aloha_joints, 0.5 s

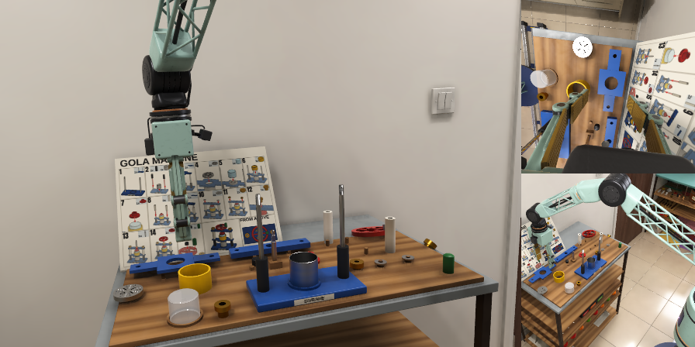R joints -5 58 66 -1 57 -72, 1011 79 1004, -1 -1 -100, 98 -22 -1, 100. Torso joints 234. Base. Camera 144 268 1270, 90 -41 -18, -42 -90 -6
[-0.083, 1.009, 1.159, -0.009, 0.988, -1.260, 0.57, 0.234, 0.000, 0.000, 0.000]

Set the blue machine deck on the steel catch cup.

[-0.103, 1.055, 1.134, 0.000, 0.955, -1.267, 0.57, 0.234, 0.000, 0.000, 0.000]
